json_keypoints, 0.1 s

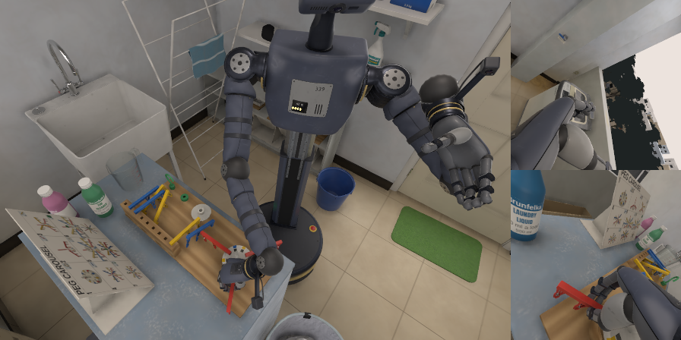R 603 -138 91, 3 -1 -100, 6 -100 1, 6, tips 14 36 124, 24 57 125, 6 58 125, -10 43 55, -22 42 50. L 515 247 656, 85 -52 4, -50 -80 34, 96, tips 15 12 123, 21 -106 124, 4 -106 125, -13 -107 122, -28 -104 102. Base. Camera 876 -25 1003, -64 -12 -76, -21 98 2
{"right": {"points": [598.6, -137.0, 210.8, 602.0, -124.9, 90.7, 603.5, -151.2, 91.0], "thumb": [14.1, 36.0, 124.5], "index": [23.6, 57.1, 125.4], "middle": [5.6, 57.7, 125.4], "ring": [-10.3, 42.6, 55.5], "little": [-22.1, 42.0, 50.4]}, "left": {"points": [412.7, 309.0, 652.1, 486.2, 200.3, 675.9, 544.1, 293.0, 637.0], "thumb": [15.0, 12.0, 123.1], "index": [21.1, -105.6, 124.2], "middle": [4.0, -106.2, 125.3], "ring": [-12.6, -106.9, 121.5], "little": [-28.2, -104.4, 102.2]}, "base": [0.0, 0.0, 0.000]}

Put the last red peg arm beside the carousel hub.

{"right": {"points": [598.7, -137.1, 206.6, 602.3, -127.9, 86.6, 603.5, -147.9, 86.8], "thumb": [16.8, 59.0, 115.5], "index": [22.0, 45.6, 120.7], "middle": [5.5, 46.8, 120.6], "ring": [-10.6, 42.1, 55.8], "little": [-21.7, 42.0, 50.3]}, "left": {"points": [413.0, 308.8, 652.1, 486.5, 200.2, 675.9, 544.5, 292.9, 637.1]}, "base": [0.1, 0.0, 0.000]}
